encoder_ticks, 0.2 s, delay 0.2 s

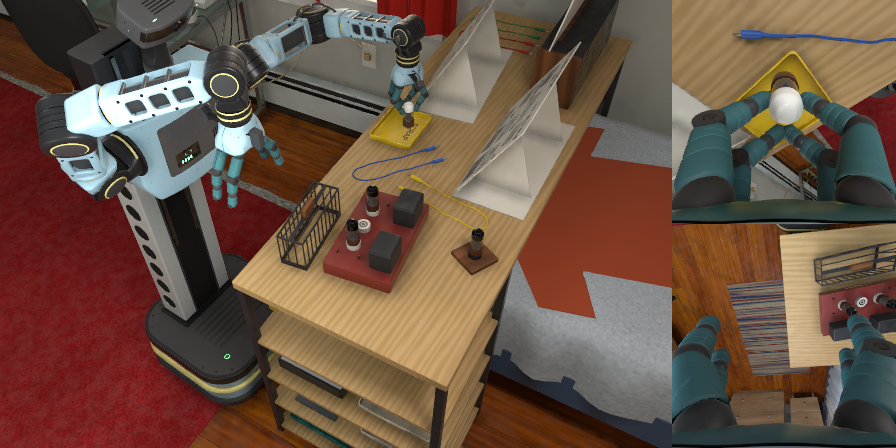R joints 156 21 -128 75 -33 102 129, 459 -137 1197, 0 0 -100, 0 100 0, 112, tips 19 -66 131, 19 66 131, -19 66 131, -19 -66 131. L joints 134 95 -122 99 -91 101 -121, 403 518 923, 1 -1 -100, -59 -81 1, 22, tips 18 20 131, 19 -18 131, -19 -5 130, -19 5 130. Torso joints 609. Base. Camera 1131 -704 1969, -44 53 -73, 81 59 -6
3818,2291,593,2899,1667,3212,3514,112,19,-66,131,19,66,131,-19,66,131,-19,-66,131,3575,3132,660,3176,1007,3197,671,22,18,20,131,19,-18,131,-19,-5,130,-19,5,130,609,0,0,2048

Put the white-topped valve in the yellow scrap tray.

3819,2291,593,2899,1667,3212,3514,112,19,-66,131,19,66,131,-19,66,131,-19,-66,131,3549,3154,656,3165,978,3169,660,7,18,6,126,19,5,121,-19,15,118,-19,-14,119,609,0,0,2048
